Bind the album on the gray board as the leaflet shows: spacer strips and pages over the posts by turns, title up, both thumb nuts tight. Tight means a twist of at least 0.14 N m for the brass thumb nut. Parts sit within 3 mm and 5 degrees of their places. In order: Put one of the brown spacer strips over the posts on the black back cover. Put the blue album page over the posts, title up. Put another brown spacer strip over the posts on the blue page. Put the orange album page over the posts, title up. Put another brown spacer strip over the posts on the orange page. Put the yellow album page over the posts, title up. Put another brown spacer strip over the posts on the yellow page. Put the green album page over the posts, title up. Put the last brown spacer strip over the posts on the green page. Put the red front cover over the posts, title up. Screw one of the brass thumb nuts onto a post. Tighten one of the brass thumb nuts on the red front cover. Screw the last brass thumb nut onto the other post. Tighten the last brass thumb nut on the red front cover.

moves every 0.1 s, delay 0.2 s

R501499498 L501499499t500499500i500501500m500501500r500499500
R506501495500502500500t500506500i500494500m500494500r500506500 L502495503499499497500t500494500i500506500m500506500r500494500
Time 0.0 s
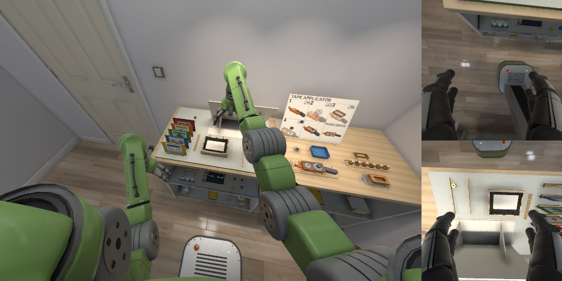C551 R524627384500600500401500512126t518426647i518574647m482574647r482426647e537580309 L429664326500600500599500488126t518574647i518426647m482426647r482574647e451620254 E507551

R514504490500505500500t500512500i500489500m500489500r500511500 L504488510497498493500t500488500i500512500m500512500r500488500
R526510483500508500500t500511500i500489500m500489500r500511500 L507483521495496489500t500489500i500512500m500512500r500488500e488482535
R536515477500509500500t500509499i500489499m500489499r500510499 L510481534495495487500t500491500i500511500m500511500r500489500
R541518474500509500500t500506500i500489500m500489500r500511500 L512481543496495488500t500494500i500511500m500511500r500489500
R542519473499509500500t500505500i500489500m500489500r500511500 L514482545497495491500t500495500i500511500m500511500r500489500e488479548
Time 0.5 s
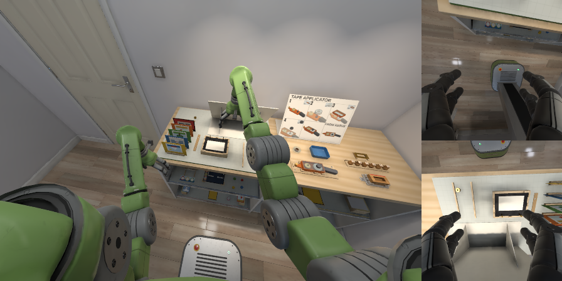C551 R533632378500600501403500522106t518439647i518561647m482561647r482439647e543588303 L432659335514599494599485493105t518561647i518440647m482440647r482560647e446613267 E507551

R542518473499508500500t500505500i500488500m500488500r500512500 L517481544499495494500t500495500i500511500m500511500r500489500
R542518472499507500500t500507500i500489500m500489500r500511500 L518480542501495496500t500493500i500511500m500511500r500489500
R542518472499507500500t500508500i500489500m500489500r500511500 L520477539503495498500t500492500i500511500m500511500r500489500
R543519473499508500500t500508500i500488500m500488500r500512500e517520479 L522474536504494501500t500491500i500512500m500512500r500488500
R542519473499508500500t500509500i500488500m500488500r500512500e516520481 L525470532506495503500t500491500i500512500m500512500r500488500
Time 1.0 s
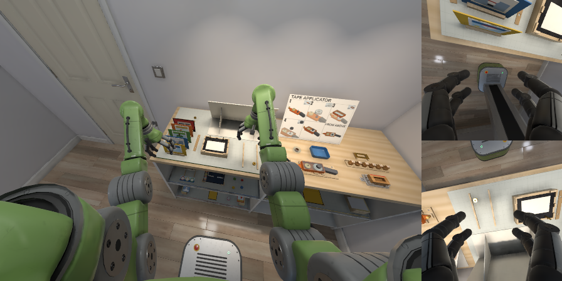C551 R555641364500600501407500536079t518449647i518544647m482544647r482456647e553599289 L440649358526596493597474502078t518551647i518456647m482456647r482544647e442601288 E507551

R542520473499508500500t500509500i500488500m500488500r500512500e515519482 L526468530508495505500t500491500i500512500m500512500r500488500e512484515
R540518474499508499500t500509500i500488500m500488500r500512500 L527465527510495507500t500492500i500512500m500512500r500488500e515483509
R537517476499509499500t500510500i500488500m500488500r500512500 L527464524512495509500t500490500i500513500m500513500r500487500e518488506
R531514480500509500500t500512500i500487500m500487500r500513500e506507494 L526466520513495511500t500488500i500513500m500513500r500487500e520497504
R524511484500508500500t500512500i500489500m500489500r500511500 L523469517514495513500t500488500i500507500m500507500r500493500
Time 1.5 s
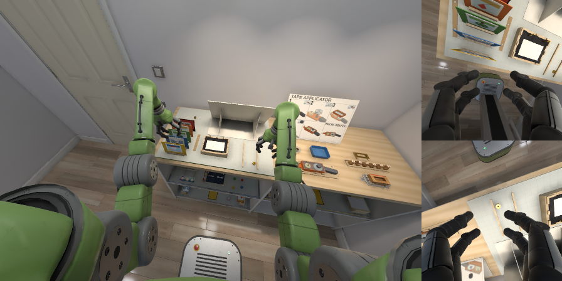C551 R576651351500600500413500550048t518463647i518526647m482526647r482473647e560608278 L453631375516598508598484508047t518537647i518474647m482474647r482526647e449592296 E507551

R515507489500505500500t500512500i500494500m500494500r500506500 L517477513514496512500t500487500i500506500m500506500r500494500
Rt500513500i500496500m500496500r500504500 L511486508511497509500t500487500i500504500m500504500r500496500
Rt500504499i500493498m500493498r500507498 L505494503507498506500t500495498i500509497m500509497r500491497
Rt500512495i500480491m500480491r500521491 L501497501t500487495i500522491m500522491r500478491
R499499499t500504500i500501500m500501500r500500499 Lt500498499i500503499m500503499r500497499
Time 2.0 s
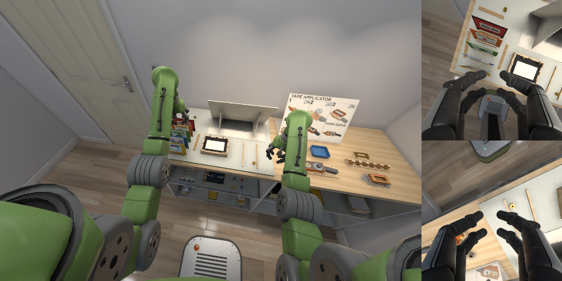C551 R583654347499600500417499556018t518481647i518515647m482515647r482485647e562609275 L460620382496596528599500513018t518518647i518485647m482485647r482515647e456594295 E507551

Rt500508498i500494497m500494497r500506497 Lt500491498i500508497m500508497r500492497
Rt500496502i500511504m500509503r500491503 Lt500503503i500488505m500491504r500509504
Rt500498501m500506502 Lm500492503r500508503
Rr500493503 Lt500504502
R500499498t500500501 L499499497i500496501
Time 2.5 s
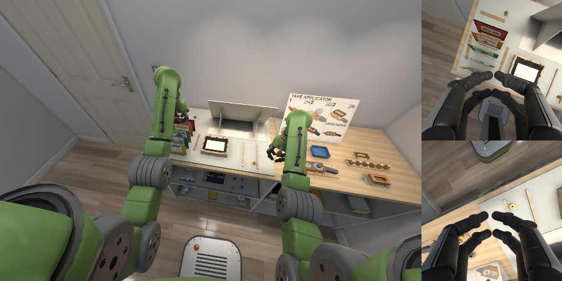C551 R583653347500600500417500556012t518485646i518512645m482512645r482488645e562609275 L460620382496596529599500514009t518514646i518489646m482488646r482512646e457595295 E507551

hold
R499499498
L500499499
hold
B501501499
R500499499 B505505496
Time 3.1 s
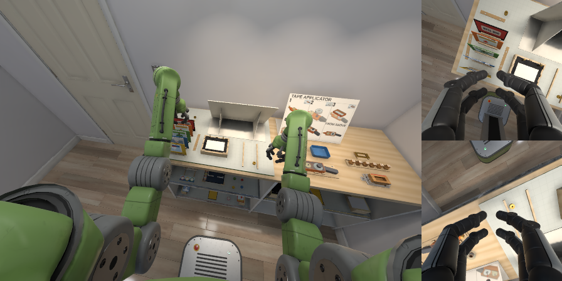C551 R583653347500600500417500556015t518484647i518515646m482515646r482485646e562609275 L460620382496596529599500514015t518515647i518485647m482485647r482515647e457595295 E507551

B512513489
B521521482
B529529475
B536536469
B542541464
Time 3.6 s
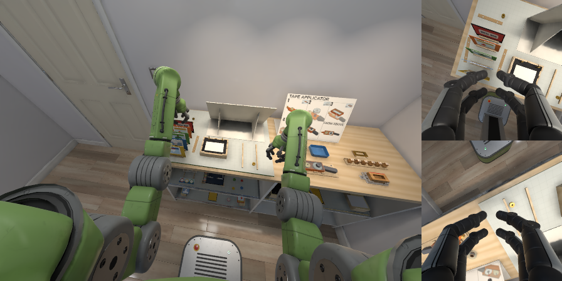C551 R582653348499600500417499556015t518484647i518515646m482515646r482485646e560609279 L460619383496596529599500514015t518515647i518485647m482485647r482515647e454595300 E507551

B546545461
B548546460
R501499498500501500500 B547546459
B546544460
B543542463
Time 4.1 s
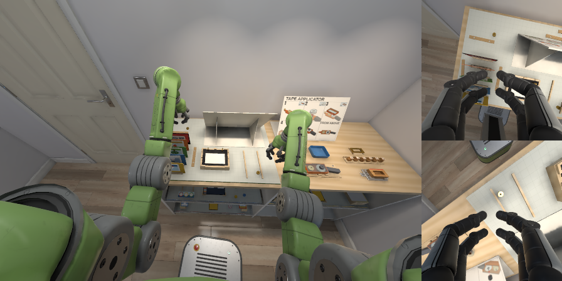C551 R583653347500600500418500557015t518484647i518515646m482515646r482485646e562609276 L461620382496596529599500513015t518515647i518485647m482485647r482515647e456595298 E507551

B538538468
B532532473
B524524479
B516516485
B507508493
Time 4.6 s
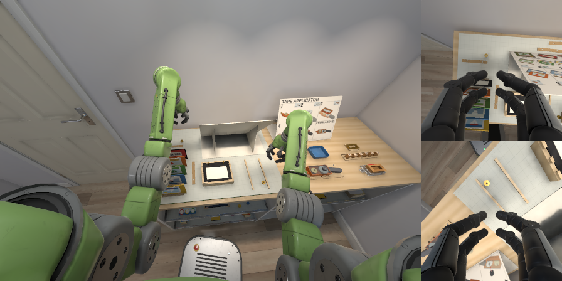C551 R583653346500600500418500557015t518484647i518515646m482515646r482485646e563609274 L461620381496596528599500513015t518515647i518485647m482485647r482515647e457594294 E507551

hold
hold
hold
hold
hold
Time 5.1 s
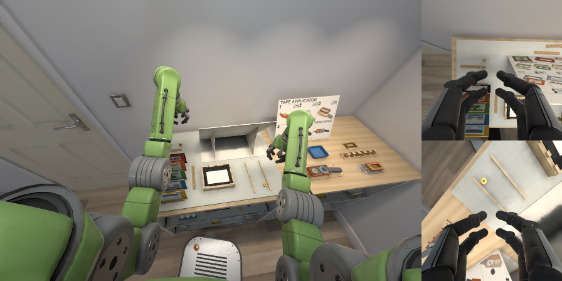C551 R583653347500600500418500557015t518484647i518515646m482515646r482485646e562609275 L460619381496596529599500513015t518515647i518485647m482485647r482515647e456595295 E507551

hold
hold
hold
hold
hold
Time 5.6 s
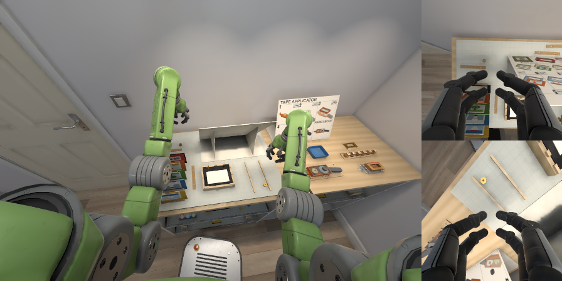C551 R583653347500600500418500557015t518484647i518515646m482515646r482485646e562609274 L460620381496596529599500513015t518515647i518485647m482485647r482515647e457595294 E507551

L496507500499509501500
L491517501497519503500
L482531502495528504500
L475542502494533505500
L472548502494534505500
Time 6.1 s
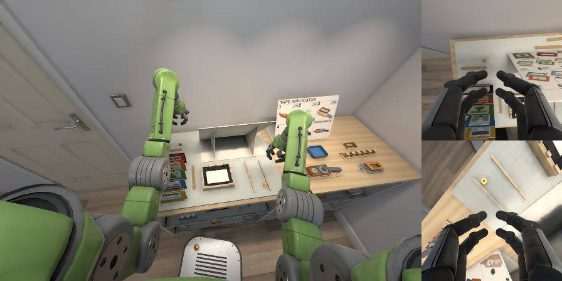C551 R583653347500600500418500557015t518484647i518515646m482515646r482485646e562609275 L458625382498596526600503495015t518515647i518485647m482485647r482515647e454598296 E507551

L473549501494534504500
L474548502495533504500
L474549502495533504500
L475549502495534504500
L477549502495535504500
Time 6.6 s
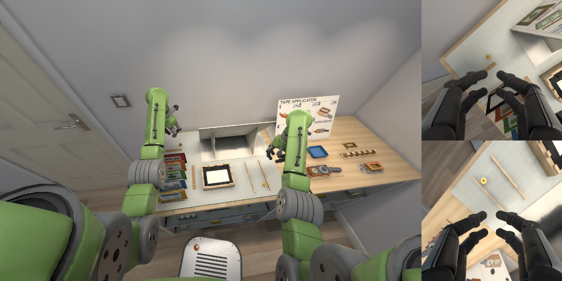C551 R583653347500600500418500557015t518484647i518515646m482515646r482485646e562609275 L444651383503599514578506438015t518515647i518485647m482485647r482515647e448608300 E507551

L480548502495535505500
L484545501496534504500
L489536500497529504500
L493525500498522503500
Re500499502 L498512499499512502500e500506505
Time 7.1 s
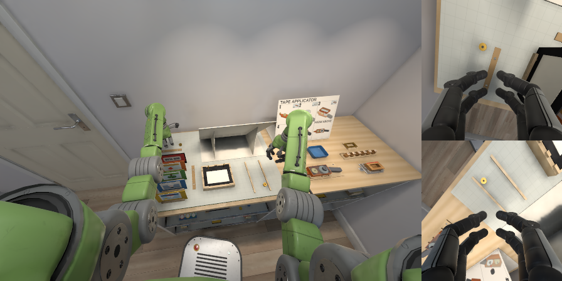C551 R583653347500600500418500557015t518484647i518515646m482515646r482485646e562609274 L434676384502600502527501404015t518515647i518485647m482485647r482515647e444613307 E507551

L500503499
hold
L500498499
L500500499e500493501
L500506500
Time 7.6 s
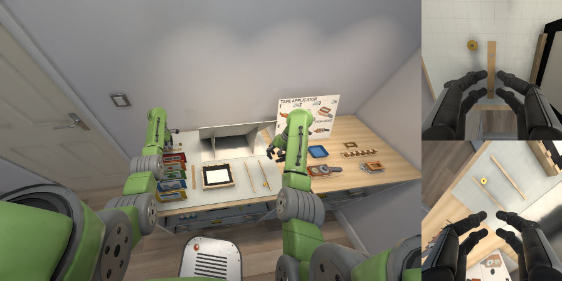C551 R583652347500600500418500557015t518484647i518515646m482515646r482485646e562608274 L432680385500600500512500401015t518515647i518485647m482485647r482515647e444614308 E507551

L500513500
L500520499
L500519500501500500500
L500514499
L500508498
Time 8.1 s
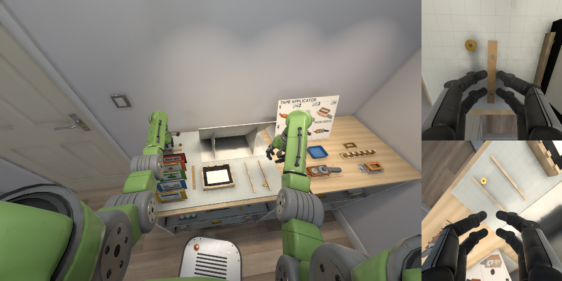C551 R583654347500600500418500557015t518484647i518515646m482515646r482485646e562609274 L432688385500600500512500401015t518515647i518485647m482485647r482515647e443614309 E507551

L500503498
hold
hold
Lt500497500i500503500m500503500r500497500
Lt500495500i500505500m500505500r500495500
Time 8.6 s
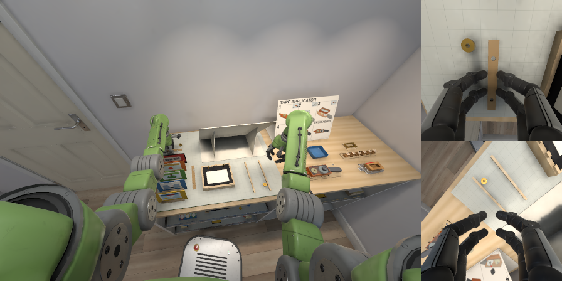C551 R583654347500600500418500557015t518484647i518515646m482515646r482485646e562609275 L432691386500600501512501401015t518515646i518484647m482484647r482515647e443615310 E507551

hold
Lt500495500i500506500m500506500r500494500
Lt500495500i500501500m500501500r500494500
L500503499t500495499r500493499
Lt500494500i500500499r500492499
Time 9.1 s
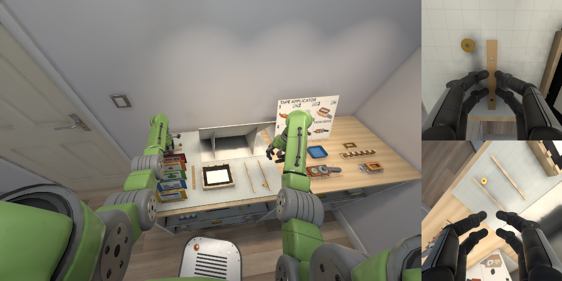C551 R583654347500600500418500557015t518484647i518515646m482515646r482485646e562609275 L432691386500600500512501401007t518510647i518488647m482489647r482514648e443615310 E507551

Lr500491498
Lt500499500i500502499m500502499r500496498
Lt500497498i500507498m500507498r500493497
Lt500496497i500511496m500510496r500491496
hold
